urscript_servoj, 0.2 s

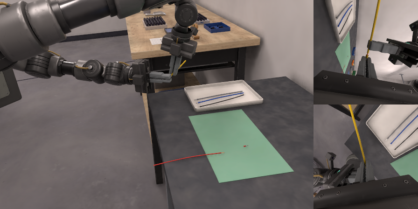R joints 109 41 -118 74 -74 32 109, 585 -368 133, -6 25 -97, 25 -93 -26, 4. L joints 55 -19 -79 53 -1 6 -40, 538 -374 125, 26 -97 0, 0 0 100, 3. Torso joints 674. Camera -179 -920 494, 68 57 -46, 61 -79 -8
servoj([1.8959, 0.7115, -2.0606, 1.2966, -1.2833, 0.5544, 1.8994]) # right
rq_move(246) # right
servoj([0.9529, -0.3307, -1.3789, 0.9298, -0.0109, 0.1047, -0.7044]) # left
rq_move(247) # left
set_torso([0.674])

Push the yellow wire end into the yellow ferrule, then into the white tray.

servoj([1.8956, 0.7120, -2.0605, 1.2970, -1.2844, 0.5553, 1.8997]) # right
rq_move(254) # right
servoj([0.9658, -0.3354, -1.3715, 0.8910, -0.0190, 0.1342, -0.6978]) # left
rq_move(242) # left
